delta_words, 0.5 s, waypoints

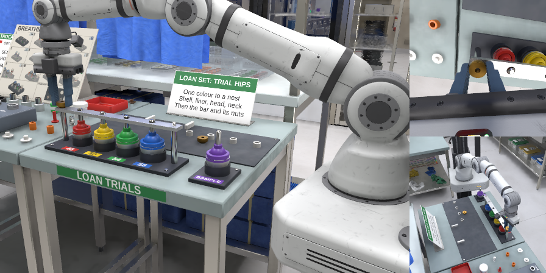R -363 246 992, 0 100 0, 97 0 -23, 27. Camera 359, 1 32 95, 100 -2 0

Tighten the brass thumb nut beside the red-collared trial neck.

R up 1 ccw 17 open 15
